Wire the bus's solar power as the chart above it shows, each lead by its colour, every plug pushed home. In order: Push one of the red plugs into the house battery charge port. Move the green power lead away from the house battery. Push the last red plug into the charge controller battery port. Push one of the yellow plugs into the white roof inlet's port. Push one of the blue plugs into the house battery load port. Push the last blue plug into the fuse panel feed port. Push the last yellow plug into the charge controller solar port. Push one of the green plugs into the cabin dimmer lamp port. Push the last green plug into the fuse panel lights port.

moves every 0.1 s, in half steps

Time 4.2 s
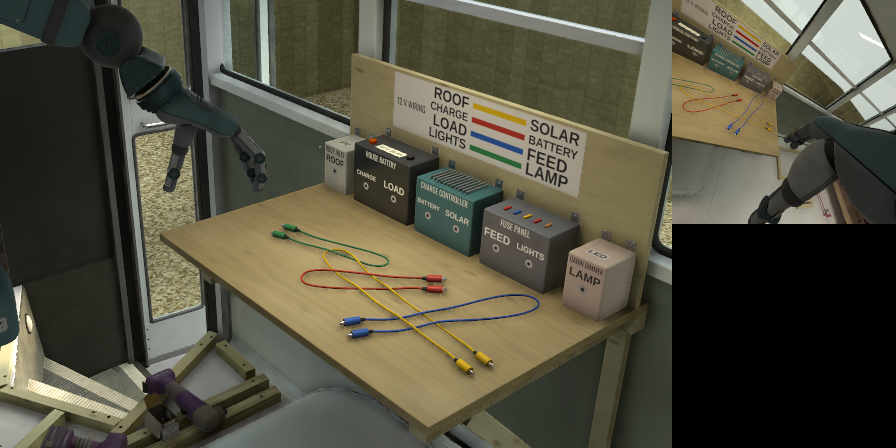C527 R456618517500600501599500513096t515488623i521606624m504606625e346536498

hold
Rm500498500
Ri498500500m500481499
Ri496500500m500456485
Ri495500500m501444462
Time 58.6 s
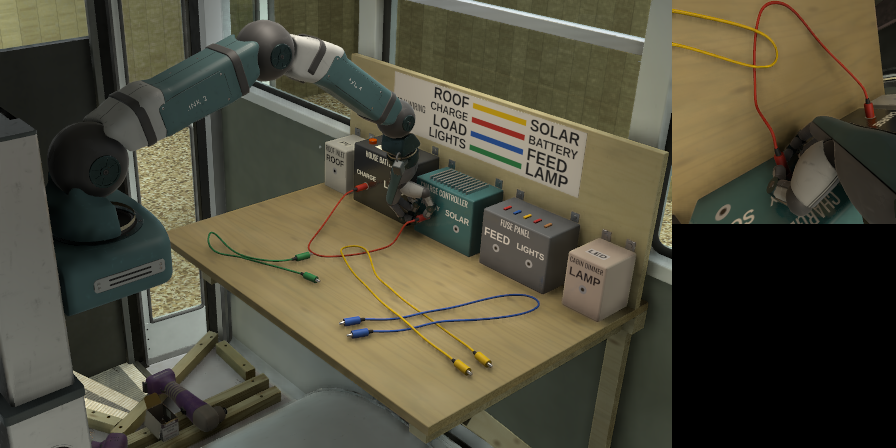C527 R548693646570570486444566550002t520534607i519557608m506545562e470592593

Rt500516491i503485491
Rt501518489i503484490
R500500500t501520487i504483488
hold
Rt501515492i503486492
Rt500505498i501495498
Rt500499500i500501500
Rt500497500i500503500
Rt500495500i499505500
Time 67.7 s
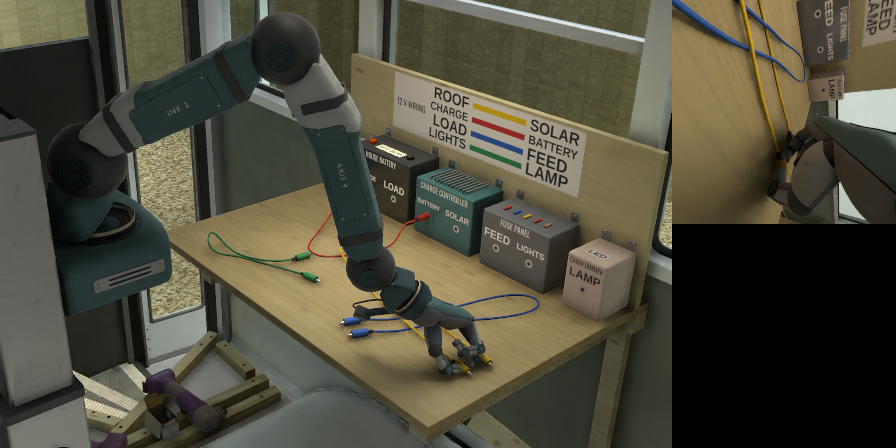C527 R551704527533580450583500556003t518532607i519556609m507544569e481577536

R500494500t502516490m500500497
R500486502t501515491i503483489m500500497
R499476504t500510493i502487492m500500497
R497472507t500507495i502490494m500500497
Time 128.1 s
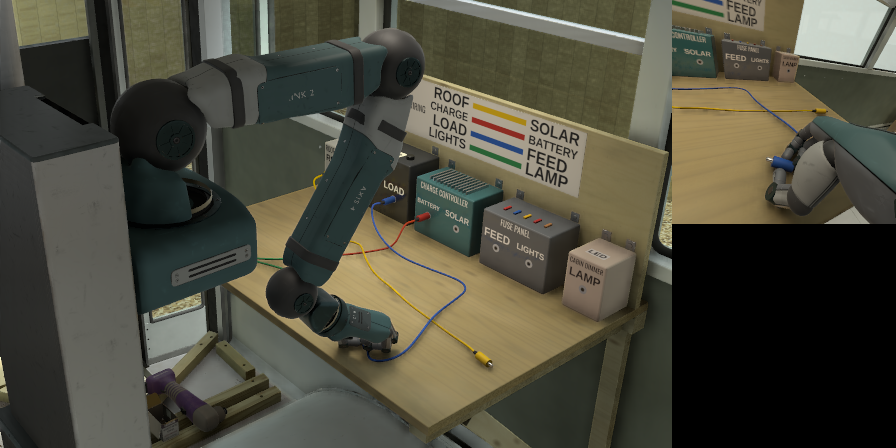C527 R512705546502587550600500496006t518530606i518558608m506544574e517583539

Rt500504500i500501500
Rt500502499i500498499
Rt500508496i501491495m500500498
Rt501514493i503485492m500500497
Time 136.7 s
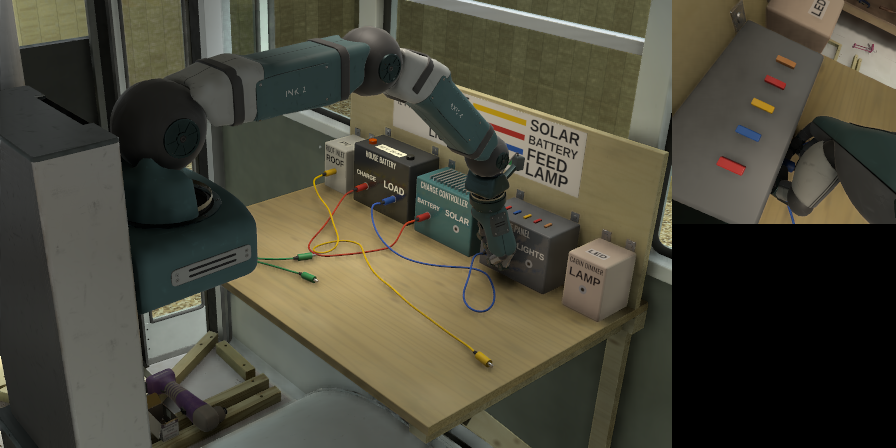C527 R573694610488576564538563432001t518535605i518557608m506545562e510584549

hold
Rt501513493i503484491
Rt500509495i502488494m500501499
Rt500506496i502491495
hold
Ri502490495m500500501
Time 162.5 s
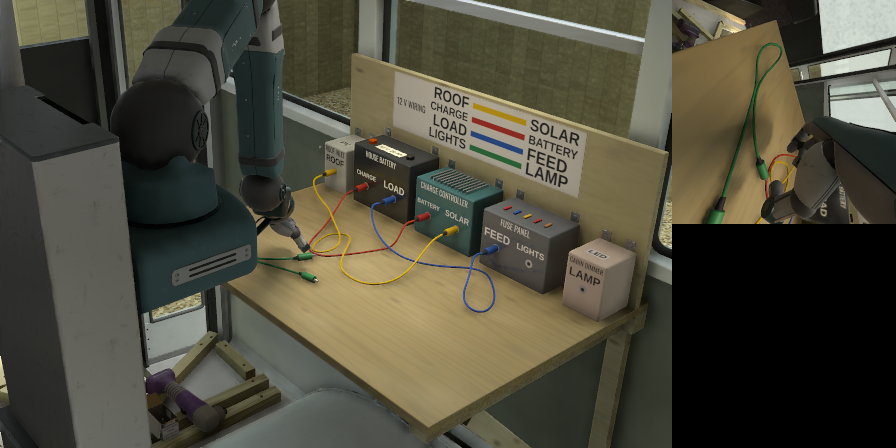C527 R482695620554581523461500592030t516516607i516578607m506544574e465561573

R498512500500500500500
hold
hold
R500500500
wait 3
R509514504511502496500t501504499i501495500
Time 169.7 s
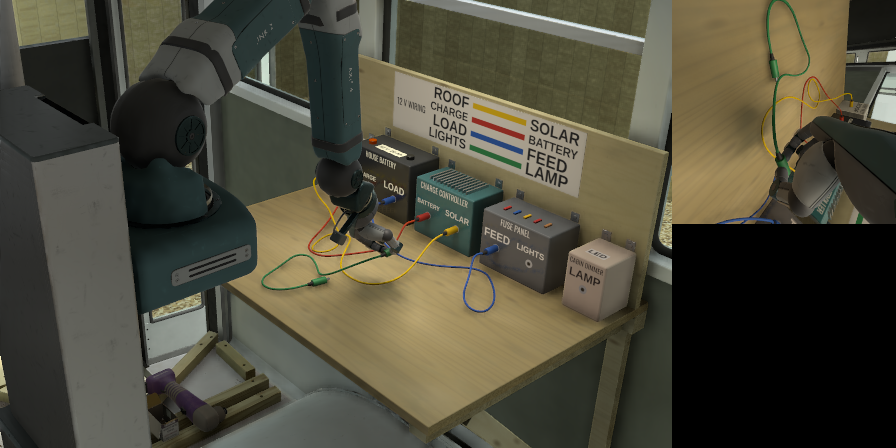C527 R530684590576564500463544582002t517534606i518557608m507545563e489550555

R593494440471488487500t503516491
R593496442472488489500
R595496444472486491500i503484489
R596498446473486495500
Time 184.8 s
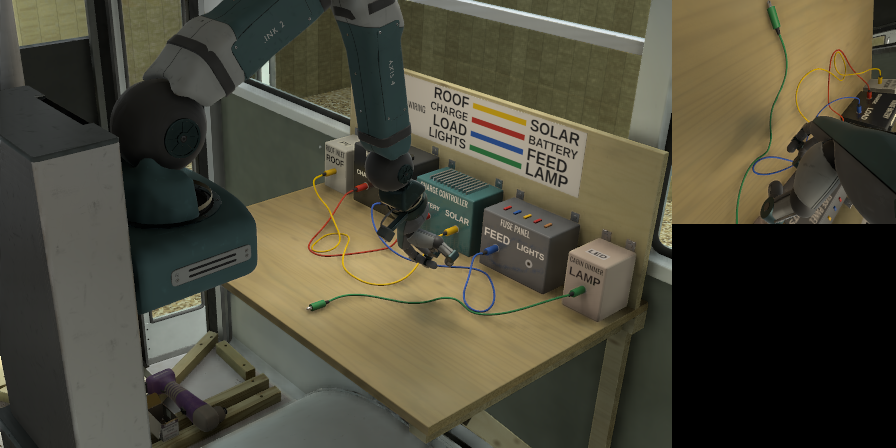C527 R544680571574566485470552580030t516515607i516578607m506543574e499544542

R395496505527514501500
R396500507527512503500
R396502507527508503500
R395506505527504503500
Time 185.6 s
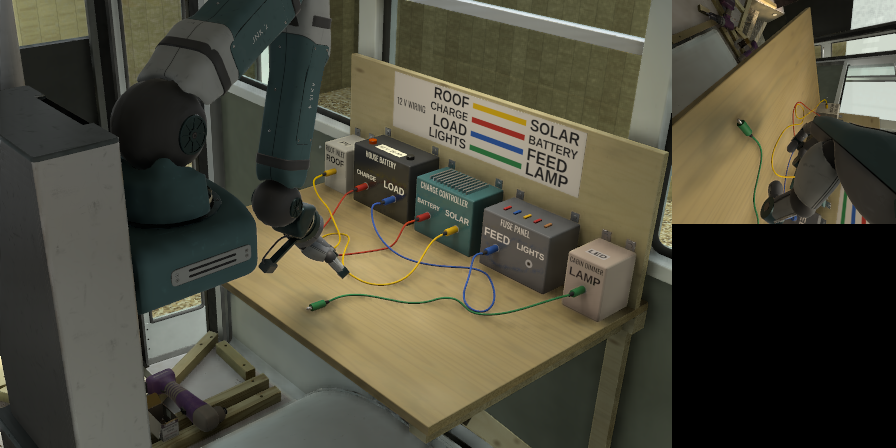C527 R499684574568573507472517595030t516515607i516578607m506543574e485551559

R416546506511488506500
R438552505507488503500
R466548504504492501500
R489534504
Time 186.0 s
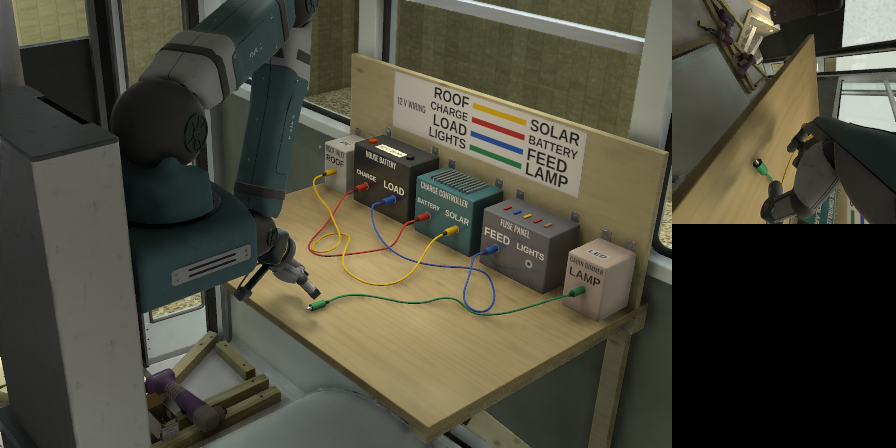C527 R488695575566574515466512593030t516515607i516578607m506543574e479565569

R496514501
R498502500
hold
hold
hold
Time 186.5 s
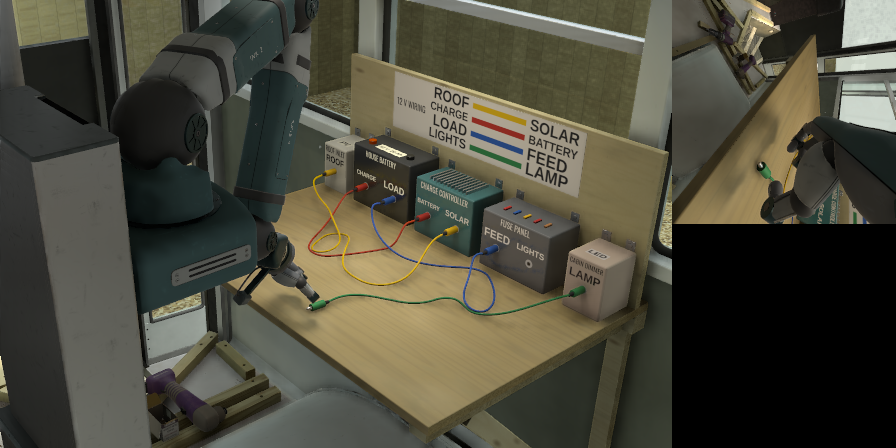C527 R488696575566574515466512593030t516515607i516578607m506543574e479568570

hold
hold
R513512504500504500500t500504499i500495500
R525524505500506500500
R527530503498506500500
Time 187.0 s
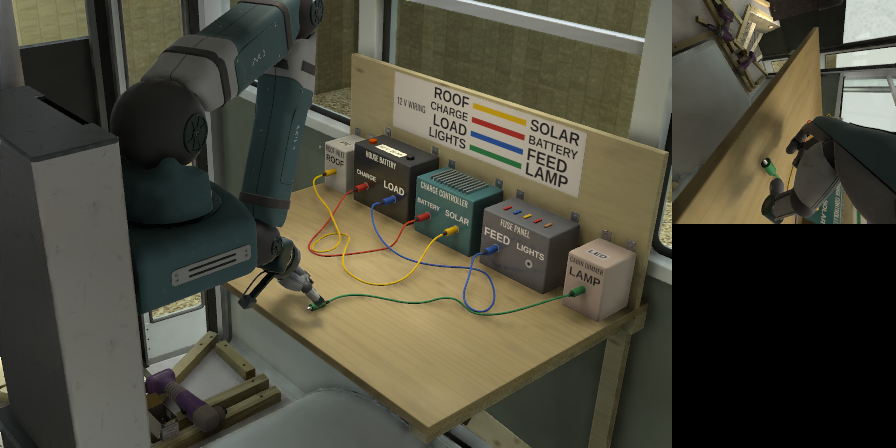C527 R491698576566574513468512594026t516518607i516575607m506543574e481570569

R521532502500506500500t501505500i501495501
R513526502
R506518501i501495500
Ri500495500
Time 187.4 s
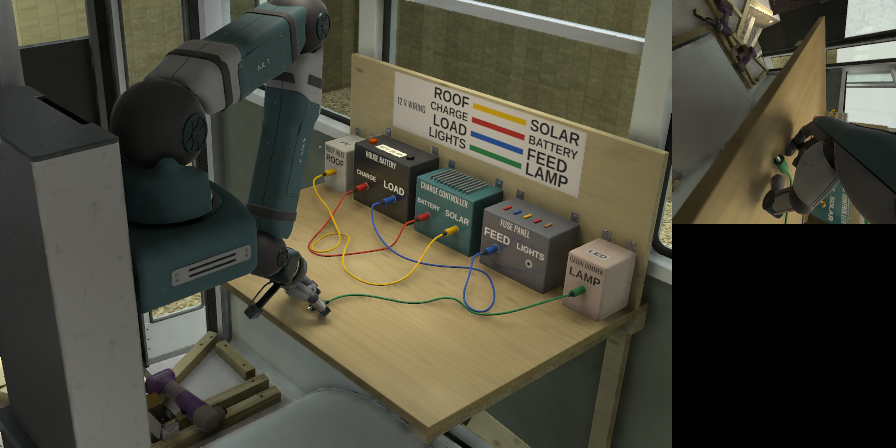C527 R494703576567573512470512595019t517523607i517570607m506543574e484575569

Rt500501500
R500506498498500500500t500503500i500495501
Rt500504500i500495500
Ri501495500
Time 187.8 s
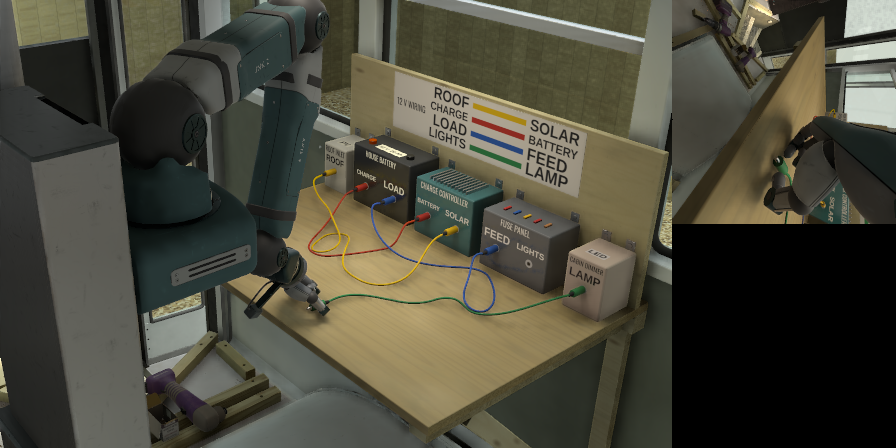C527 R494703577567574512470511595014t517526607i517566608m506543574e483575569

Rt501504500i501495500
Ri501495500
Rt500503500
Rt500503499i501495500
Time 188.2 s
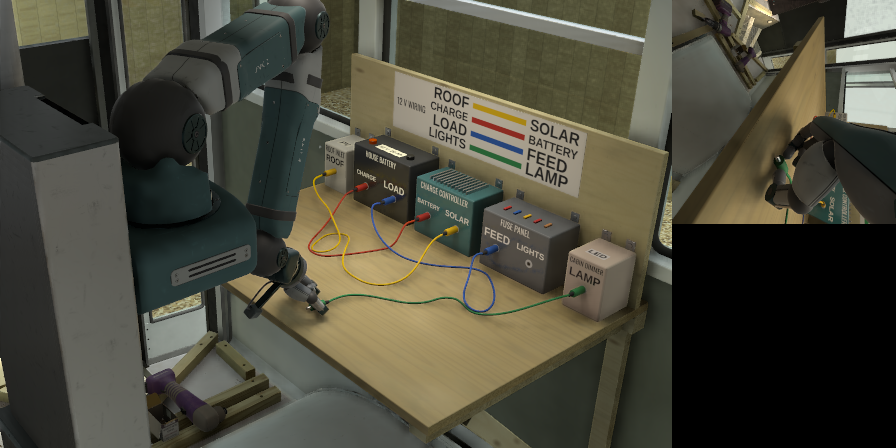C527 R494703577566574512470511595009t518530607i518564608m506543574e483575569

R503504495498502502500t500499499i500499500
R503504495496508511500t500501499i500497499m500500499
R504504497492518522500t500503498i501495498m500500497
R504504497492528532500t500505498i501494498
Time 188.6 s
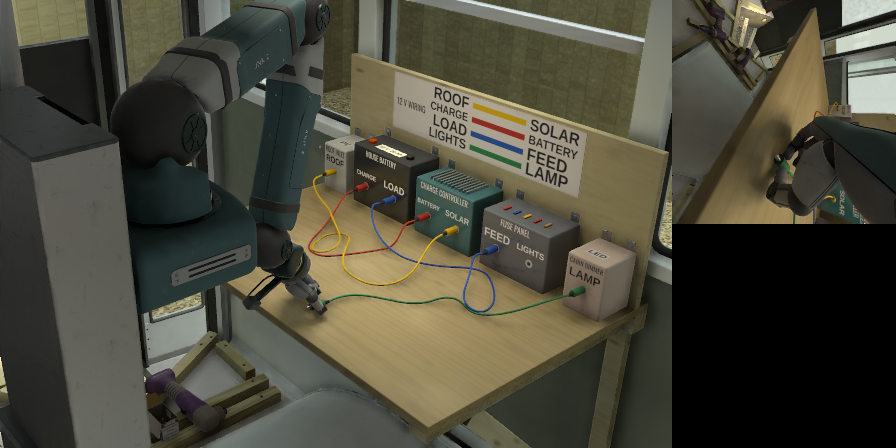C527 R494704576561579506476511596006t518531605i518562606m506543573e484572568

R506504497495538538500m500500497
R504502497497544539500t500503500i500496500m500500497
R504502497499546539500m500500497
R504502497503548536500t501504499m500500497
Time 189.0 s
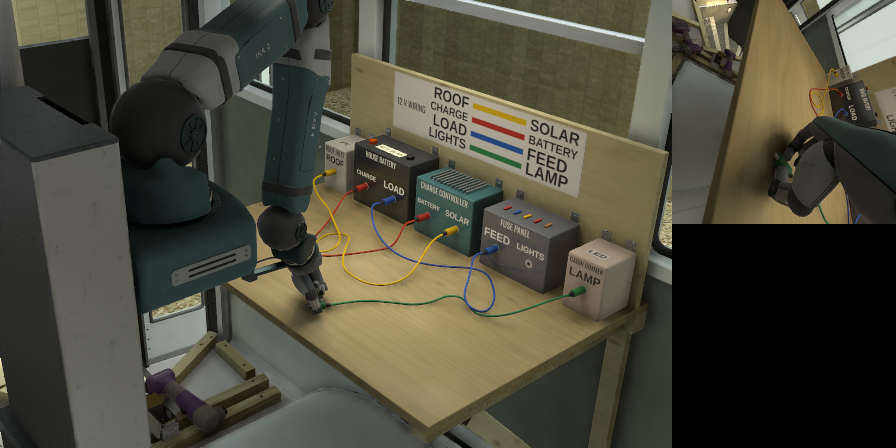C527 R493705575531594488508510599002t517533605i518559606m506543568e485564565

R504502497506550533500t501504499i501496500m500500497
R504504499508552531500t501504499i501495499m500500497
R504504499511552528500m500500497
R504502497513552528500
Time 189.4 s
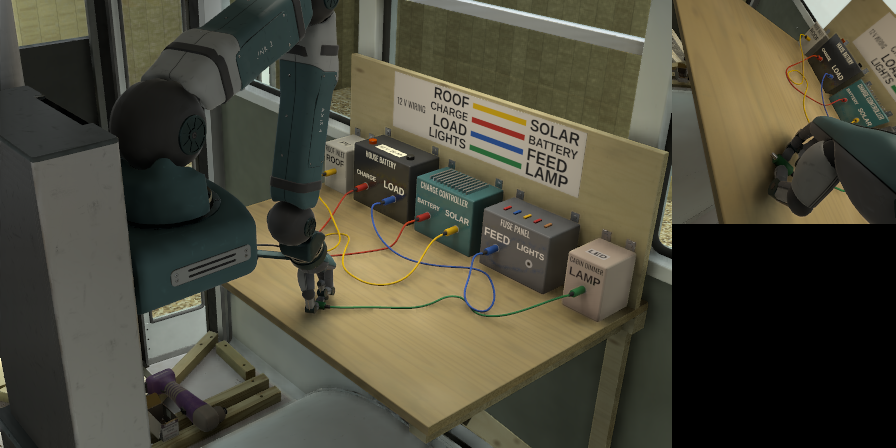C527 R492705575504599489542508590002t518534605i519558607m506543565e487562563

R503504495515552526500
R501504496519552525500m500501499
R501502496520552523500
R501502496524552522500
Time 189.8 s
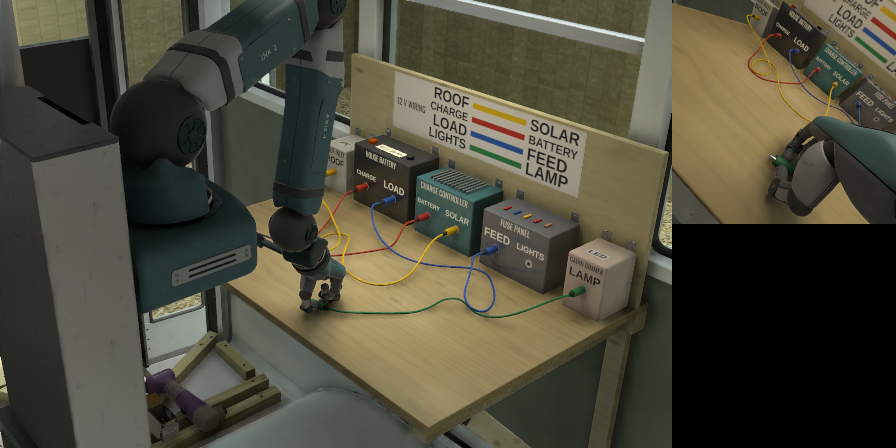C527 R492705576485599505572507569002t518534606i519558607m506544563e490564562

R499504496528550521500
R499504496532548518500
R499504494535546516500
R497504496539542515500
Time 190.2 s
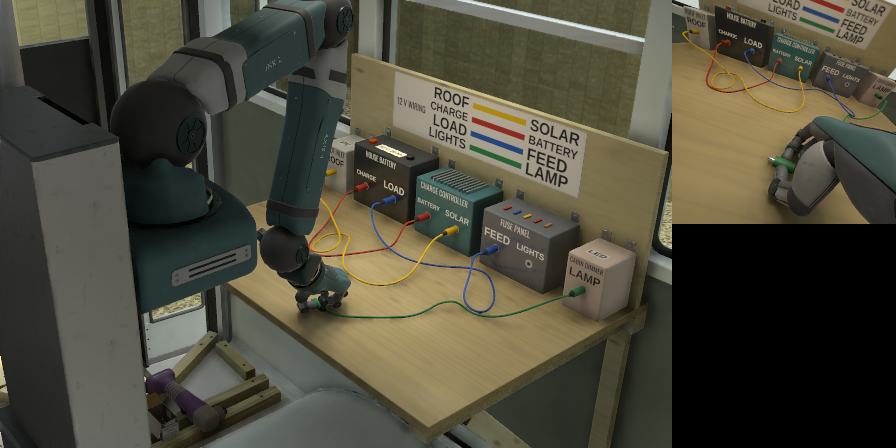C527 R492705576479591536591505541002t518534606i519558607m506544563e492571563

R497504496541538513500
R499504496538528507500
R500502498533520502500
R500502498520510500500
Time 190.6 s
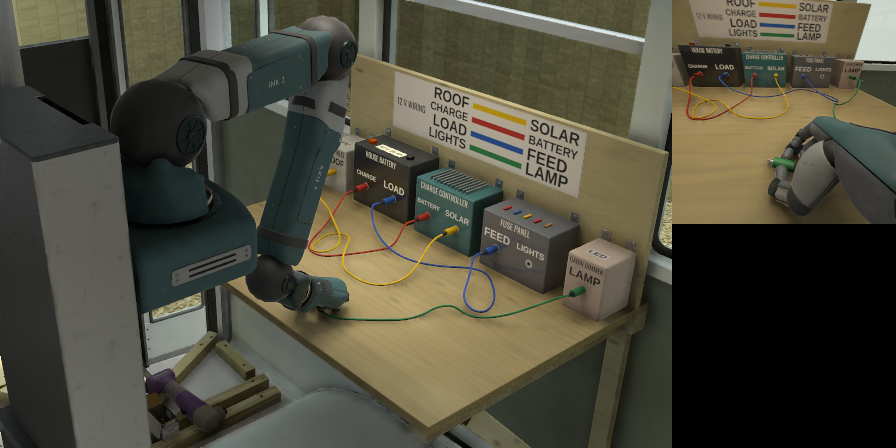C527 R492705577484578561597501525002t518534606i519558607m506544563e494584564

hold
hold
hold
R498502500496496499500t500502499i500498499
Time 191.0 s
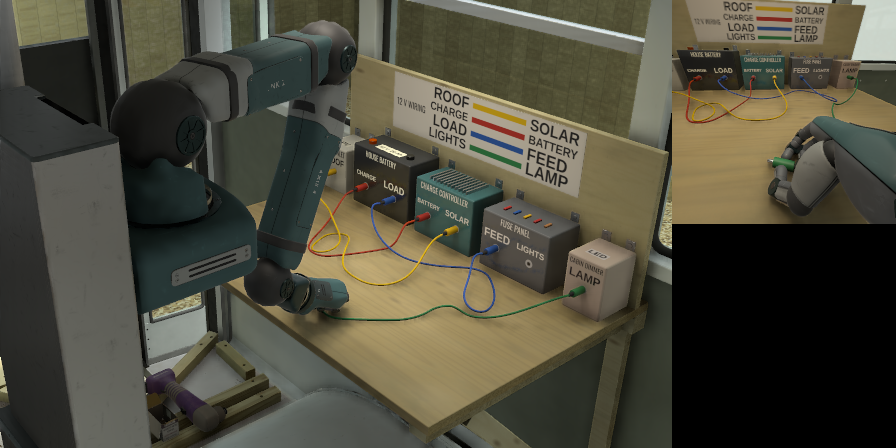C527 R492705577484577561597500524002t518534606i519558607m506544563e494586564

R498500500491494498500t499500500i500499500
Rt500498500i500502500
R500502500498498498500t500497501i500502500
R500502500t500498500
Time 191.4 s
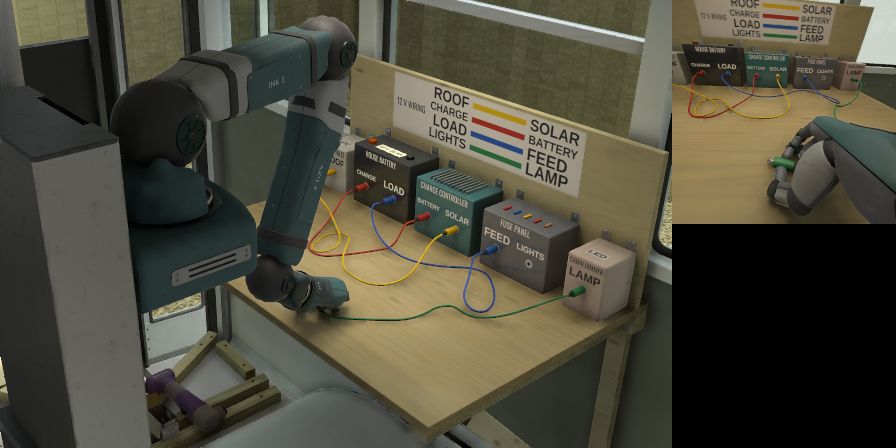C527 R492705577484580558596500527004t518533606i519560607m506544563e494584564

Rt500499500
Rt500499500
hold
hold
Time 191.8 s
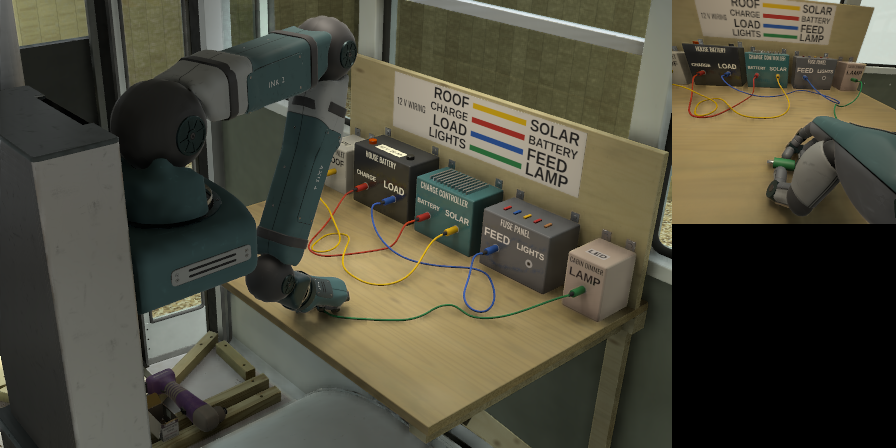C527 R492705577484580558596500527005t518532605i519561607m506544563e494584564

Rt499504501i500496501m500499511
hold
Rt500502501i500498501
Rt501504498i501496497m500501503
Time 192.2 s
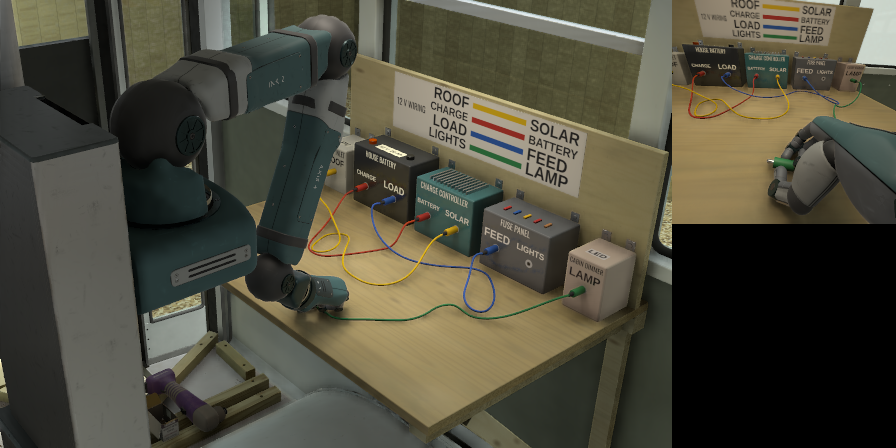C527 R492704576484580558596499527002t518534607i518559609m506542572e494584564

Rt501510494i502490493m500501499
Rt502515491i503485490m500500497
Rm500500497
R498502500t501515492i503485492m500500497
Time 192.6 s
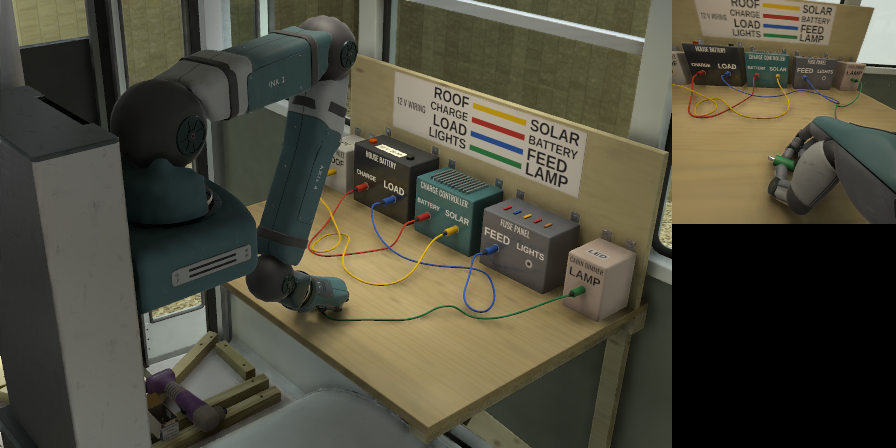C527 R492705577484580558596500527000t519535605i519558606m507543569e494584564

R498498500m500500497
R500494500t501514492i503487493m500500497
R502488500t501510495i502491496m500500497
R502480500t500506497i501494498m500500497
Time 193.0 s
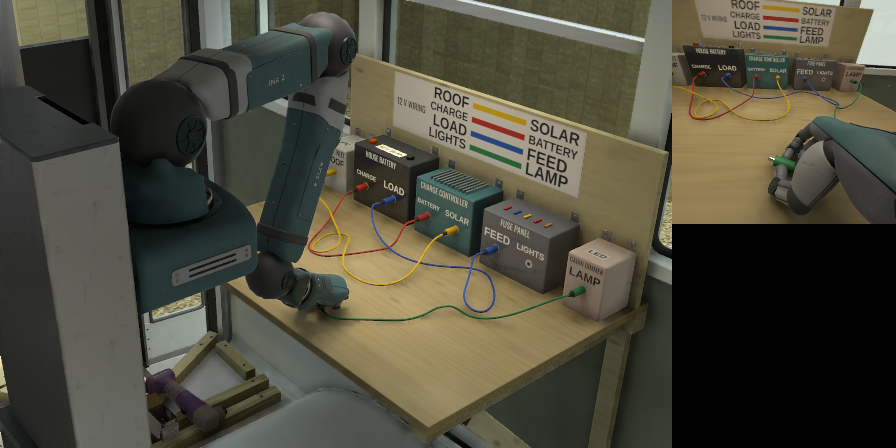C527 R492703577484580558596500527001t518535606i519558607m507543565e494582564

R504476501m500501498
R509474502500502500500
R511478502t500507496m500502499
R509486502500502500500
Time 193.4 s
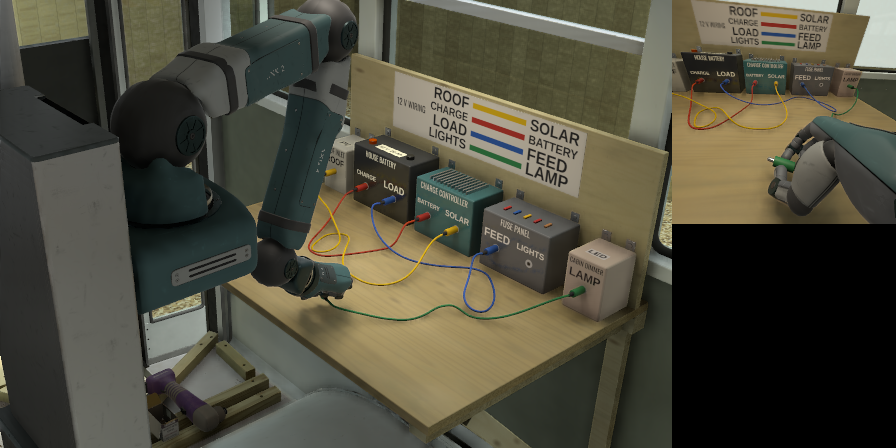C527 R494698577485580558597500526002t518534606i518558608m507545563e494577563

R504492501
hold
hold
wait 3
R520484496499510506500
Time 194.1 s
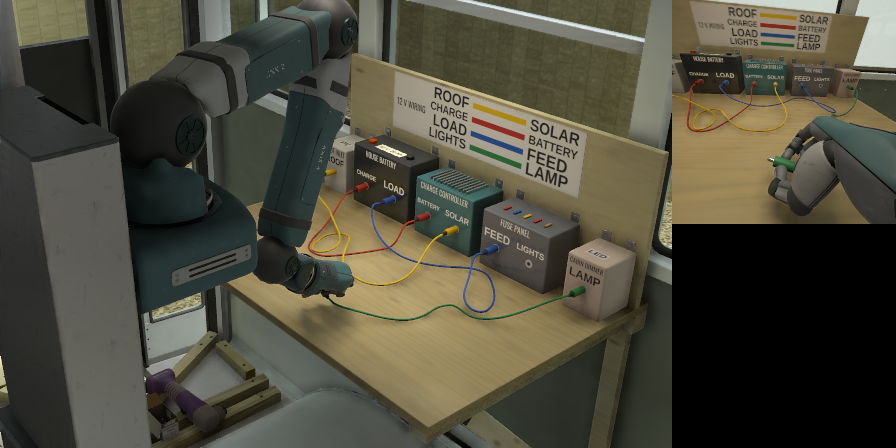C527 R494697577485580558597500526002t518534606i518558608m507545563e494575563

R542466494500520512500
R566458494500530520500
R584460494501538526500
R593468495500542531500t500508496i501493496
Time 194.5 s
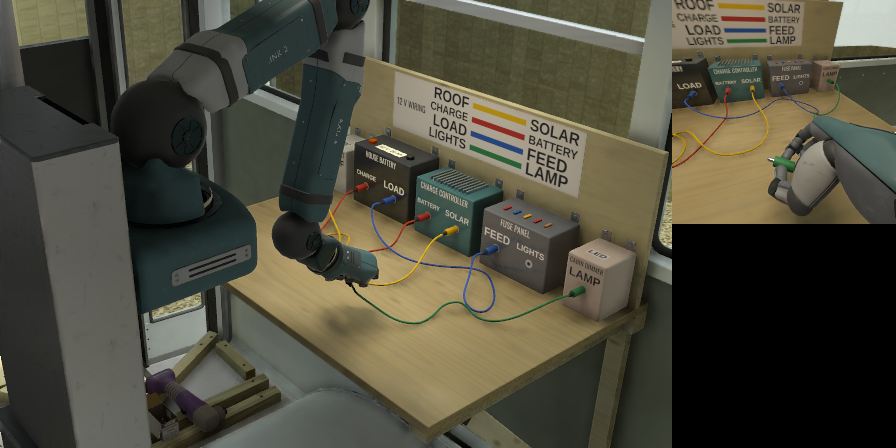C527 R507689576486577562599514505002t518534606i518558608m507545563e499560554

R593476497500544533500t501510495i502491495
R591482497502544532500t501511494i502490494
R589486500502544532500t501513493i502488493
R592490501500544533500t501515492i503487492
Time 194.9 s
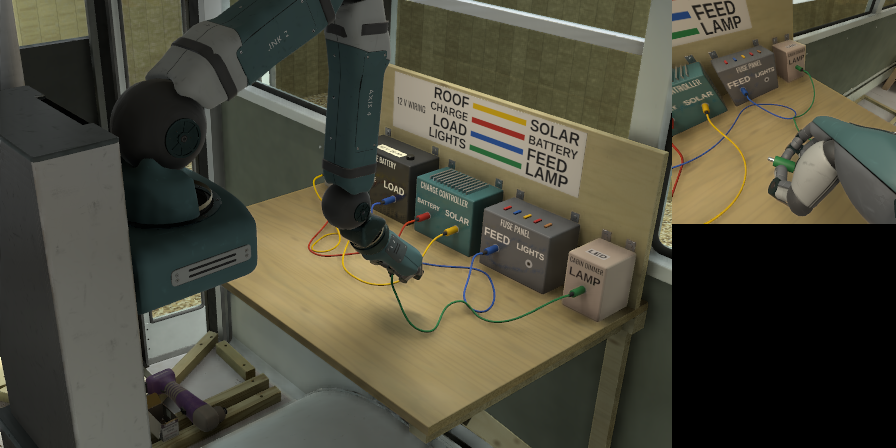C527 R524686577488574567591535477002t518535606i518558607m507545563e501550544

R592494503500544531500t501516491i503486491
R594500505500544531500
R599504508500544531500
R602508512497542529500i503486492
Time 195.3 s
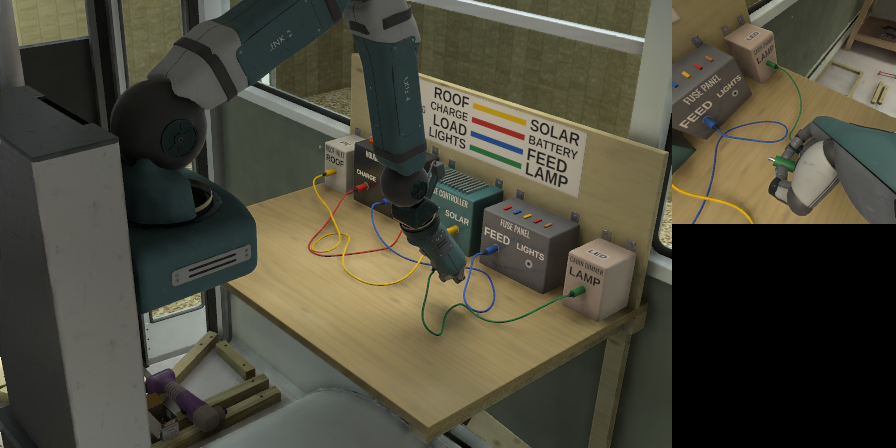C527 R547685579495571570563557447001t518535606i519557607m507545563e505549539

R603514517497540527500
R602520524498534521500
R597524527499524514500
R580526528499514506500
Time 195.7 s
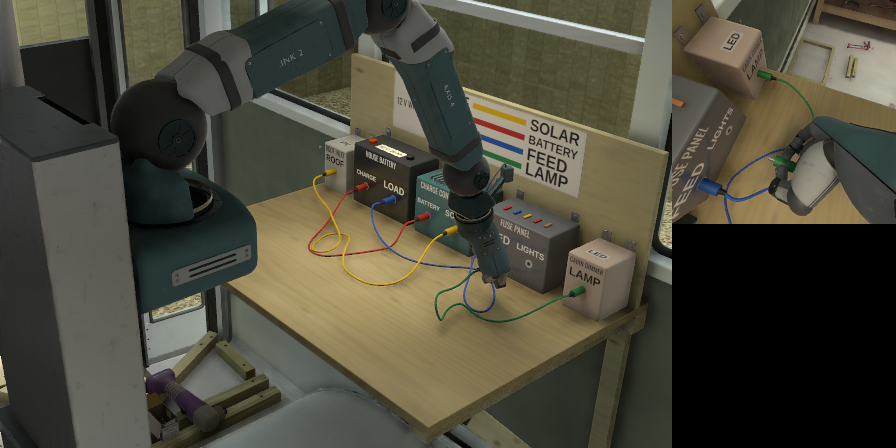C527 R569689585501572569538564433001t518535606i519557607m507545563e512561539

R564526527
R547522524
R532516518
R516508511
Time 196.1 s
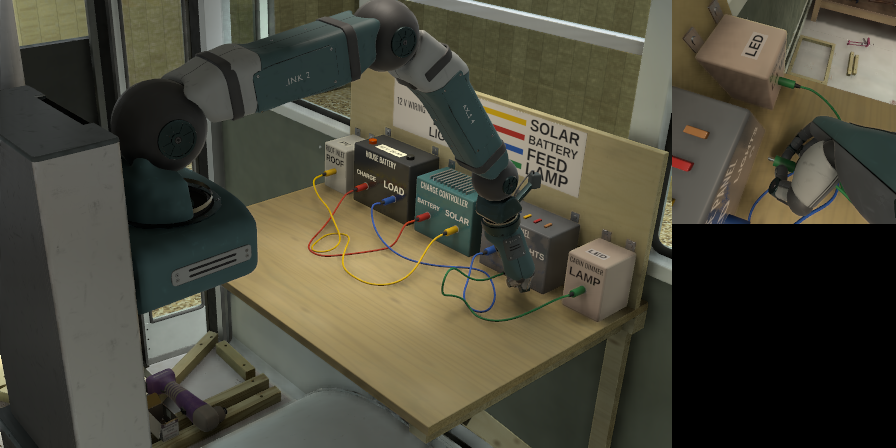C527 R580694590502572569536564432001t518535606i519557607m507545563e515573540

Rt502514492i503487493
Rt501510495i502491496m500500499
Rt500506497i501494498
hold
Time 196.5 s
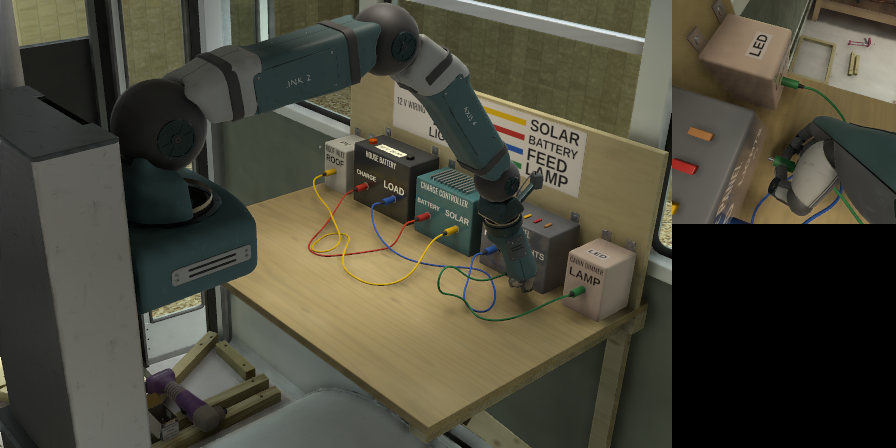C527 R581694591502572570536564433002t518535606i519558607m507545562e515574540

Ri501494497
Rm500500501
hold
hold
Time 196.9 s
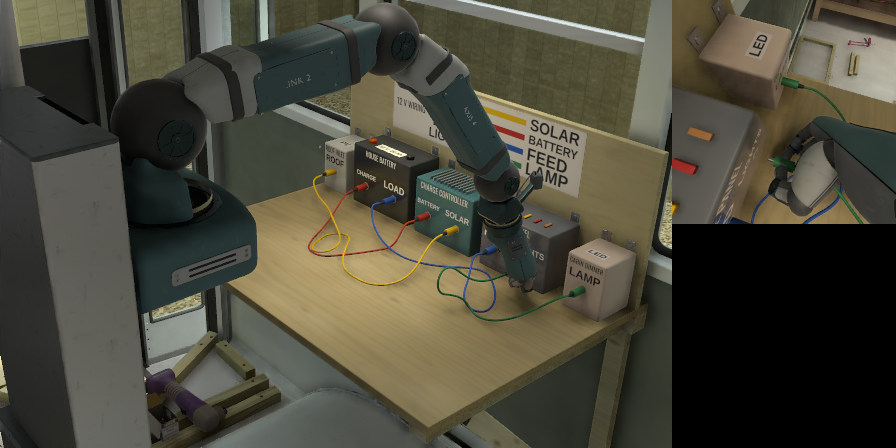C527 R581694591502572570536564433002t518534606i519558608m507545562e515574540

R504500501498500502500
R507500503497498505500
R509500506495496507500
R512500508493496507500
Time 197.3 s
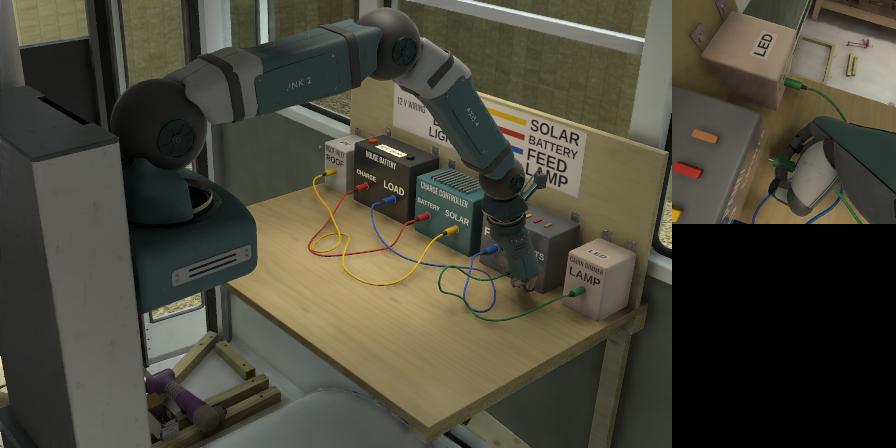C527 R582694591499573568535564432002t518534606i519558608m507545563e515576540

R512500508
R510498508
R507498507500500500500
R505502503
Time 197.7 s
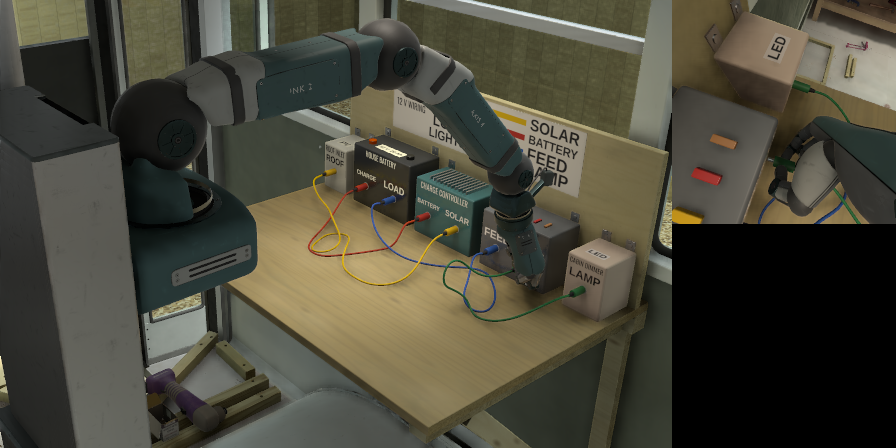C527 R584694593496575567535563431002t518534606i519558608m507545563e516580541

R505502503
R502502502
R502504502t501508496i501493496
R505504503t502510495i502491495
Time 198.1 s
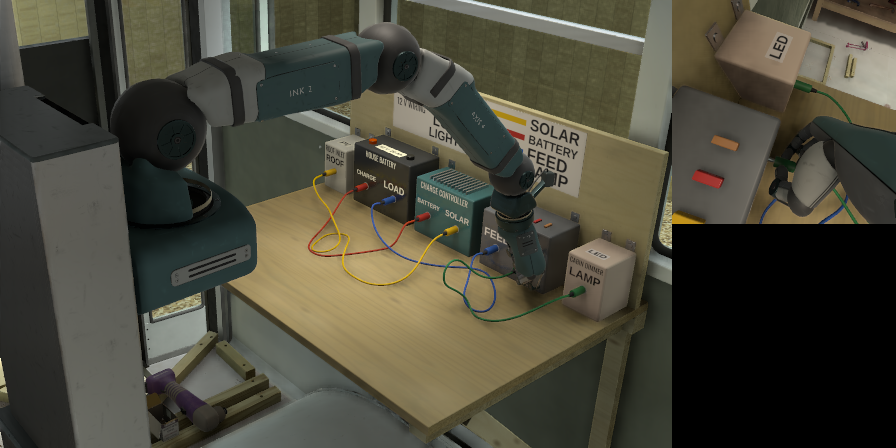C527 R584695593496575567535563431002t517534606i518558608m507545563e516581541

Rt502511494i502490494
R507498505t502513493i502488493
Rt503514493i502487493
R507498505t504516491i503486492
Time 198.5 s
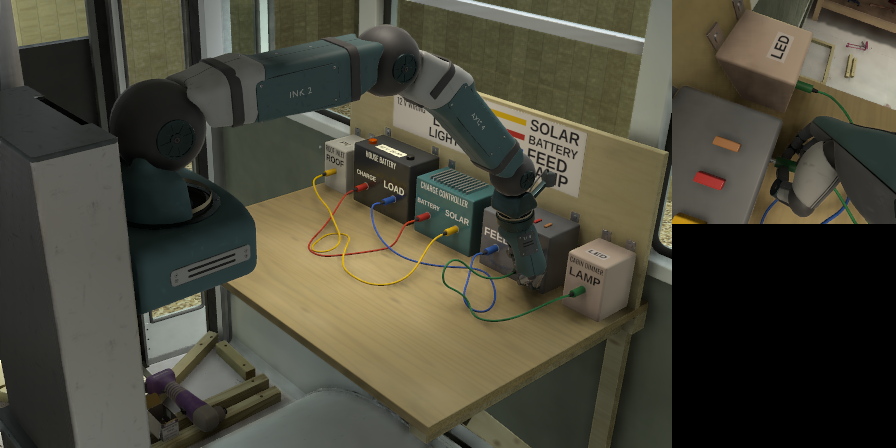C527 R584695593496575567535563431001t516535605i519558607m507545563e516582541

hold
R507498507
hold
hold
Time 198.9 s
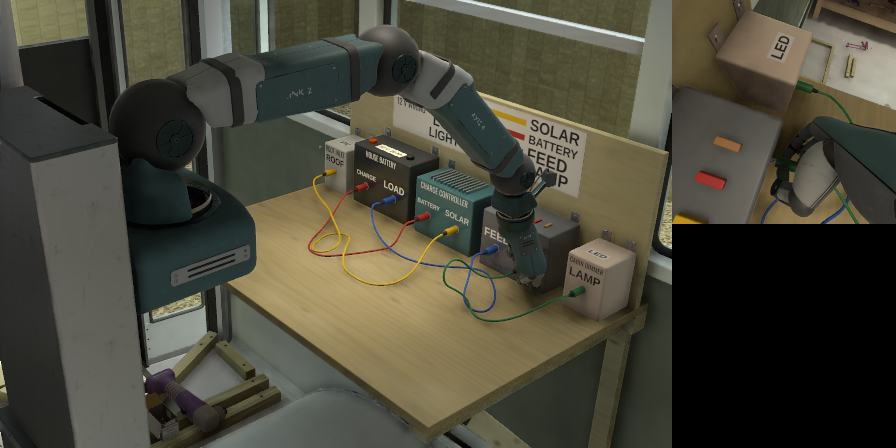C527 R584695593496575567535563431001t516535605i519558607m507545563e516582541

hold
R502498502
R498498498
R491500494
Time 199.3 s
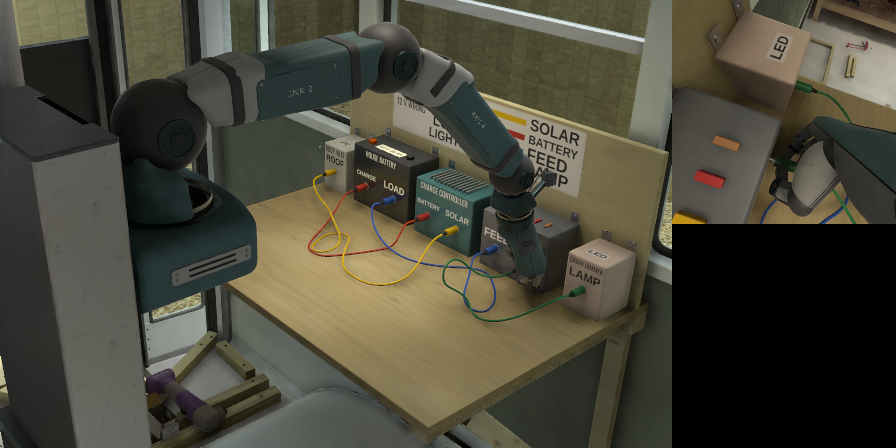C527 R584694593497574567535563431001t518535605i519557607m507545563e516581541

R486500488
R488500490t502512494i502490495
Rt501508496i501493497m500500499
R500500500t501507497i501494498
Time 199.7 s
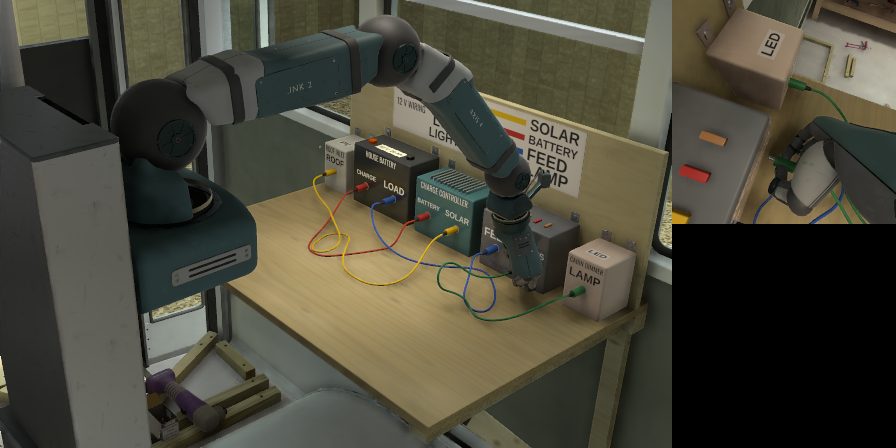C527 R582695592497574567535563431002t518535605i518558607m507545562e515578541

hold
hold
R500498500500498498500
R502498502501496496500
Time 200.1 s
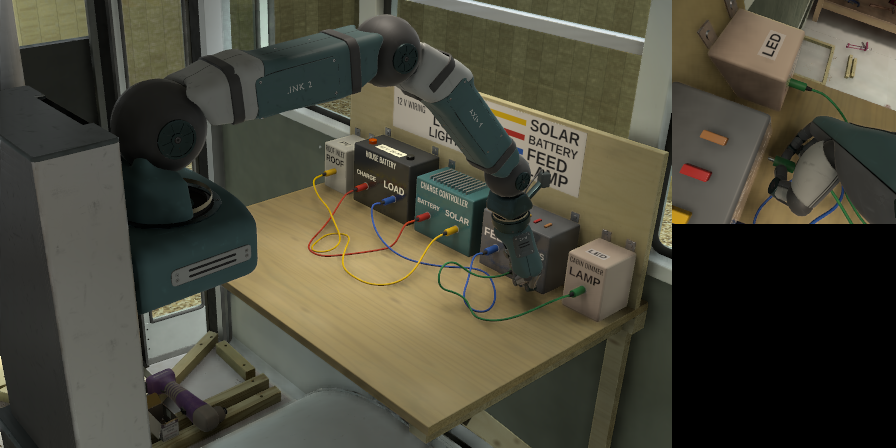C527 R582694592496574567535563431002t518535606i518558608m507545562e515578541

R502500502503496493500
R502500502503496493500
R505498505501496496500
R509498506
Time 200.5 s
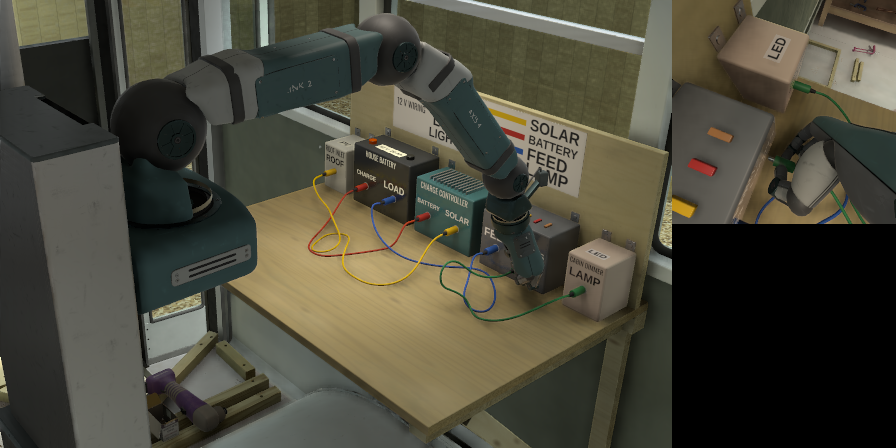C527 R583694593497573568540563433002t518535606i518558608m507545562e515578540

R507500505
R505500503
R503502504
R503504504
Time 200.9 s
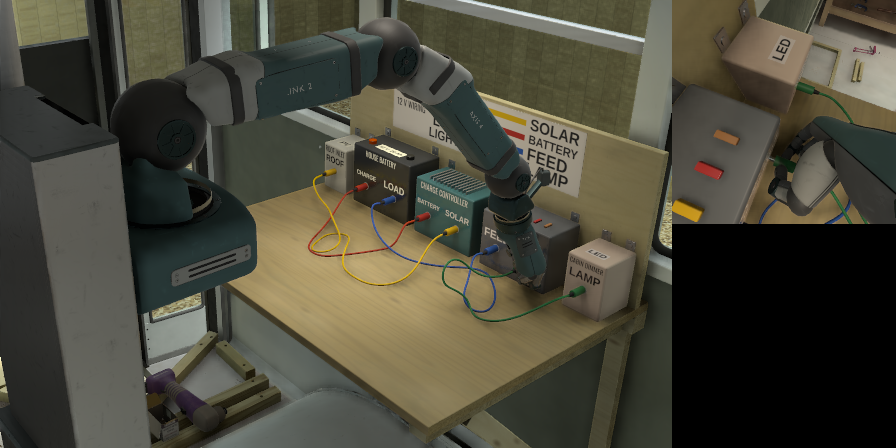C527 R584694593497573568540563433002t518535606i518558608m507545562e515579541

R505506503
Rt502508496i502492495m500500501
R505502503t502510495i502490494
R507498505t502512494i502489493
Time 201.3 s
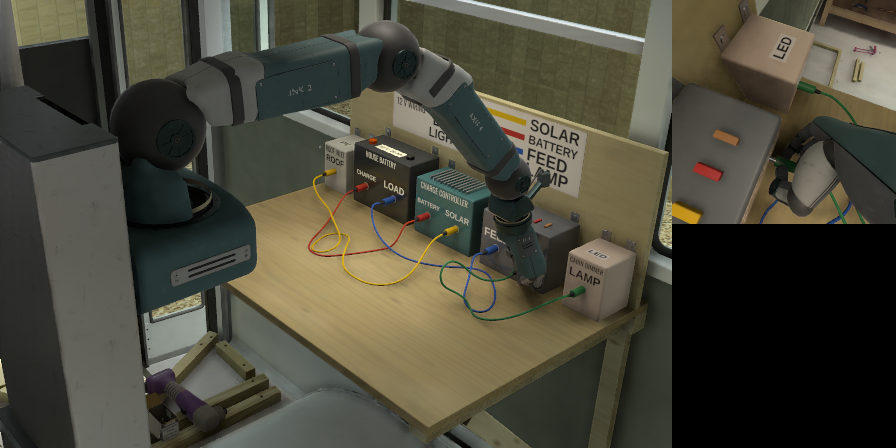C527 R584695593497573568540563434002t517535605i518558607m507545562e516580541

Rt503513494i502488493
R507498505t503515493i503486492
Rt504515492
hold
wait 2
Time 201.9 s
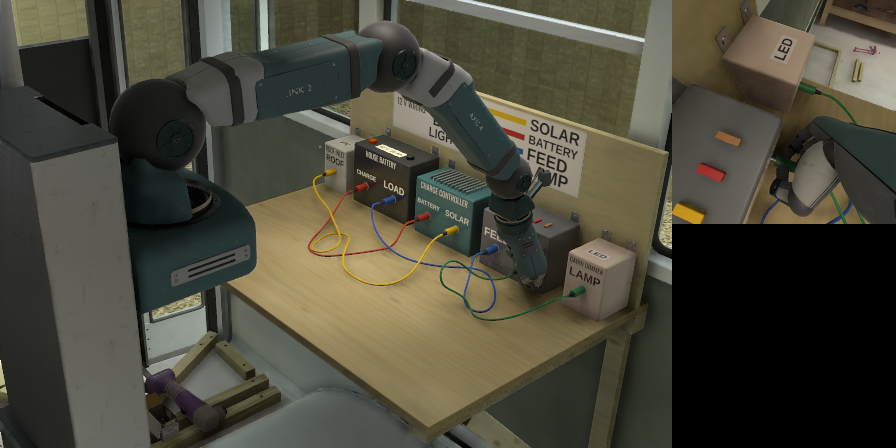C527 R585695594497573568540563433001t517535605i519558607m507545563e516580541

hold
R502500502
R497500496
R490500492
R483500487
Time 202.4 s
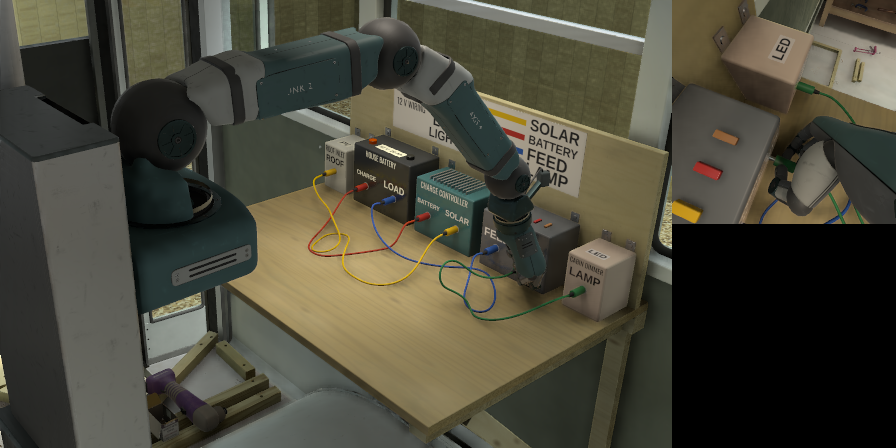C527 R584695593497573568540563434001t519535605i519557607m507545563e516579541

Rt501512494i502489494
R495498497t500507497i501493497m500500499
Rt500506498i501494498
Ri501494497
